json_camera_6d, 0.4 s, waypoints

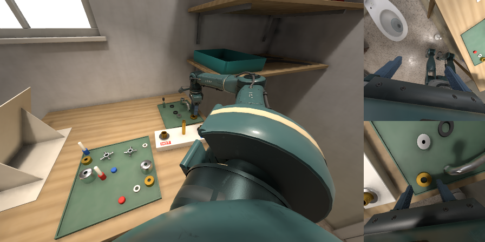R 79 -69 774, 0 79 62, -17 -61 78, 60. L -380 232 -66, 0 79 61, 49 -53 69, 110. Base. Head -61 38. Camera 1305, 0 -79 -61
{"right": {"position": [0.079, -0.069, 0.774], "rotation": [-0.985, 0.108, -0.133, -0.172, -0.608, 0.775], "gripper": 0.060}, "left": {"position": [-0.380, 0.232, -0.066], "rotation": [-0.870, -0.302, 0.389, 0.493, -0.534, 0.687], "gripper": 0.110}, "base": [0.000, 0.000, 0.000], "head": [-1.056, 0.661]}

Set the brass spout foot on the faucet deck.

{"right": {"position": [0.079, -0.035, 0.800], "rotation": [-0.985, 0.108, -0.133, -0.171, -0.609, 0.774], "gripper": 0.060}, "left": {"position": [-0.380, 0.232, -0.066], "rotation": [-0.870, -0.302, 0.389, 0.493, -0.534, 0.687], "gripper": 0.110}, "base": [0.000, 0.000, 0.000], "head": [-1.055, 0.661]}
